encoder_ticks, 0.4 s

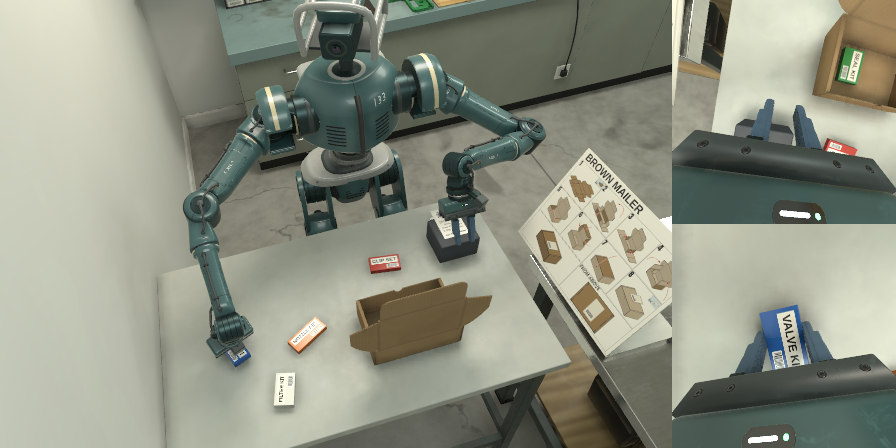R joints 75 48 -99 54 87 -90 -16, 469 -472 28, -35 -15 -92, -40 92 0, 49. L joints 49 53 -55 132 48 -96 -115, 420 201 158, 44 0 -90, 1 -100 0, 28. Torso joints 437. Base. Camera 1217 -277 1284, -64 11 -76, 25 96 -8
2902,2598,924,2662,3038,1029,1862,49,2604,2649,1426,3554,2592,961,742,28,437,0,0,2048

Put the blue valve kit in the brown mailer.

2977,2647,919,2799,3039,983,1848,46,2602,2649,1424,3554,2590,963,742,28,438,0,0,2048
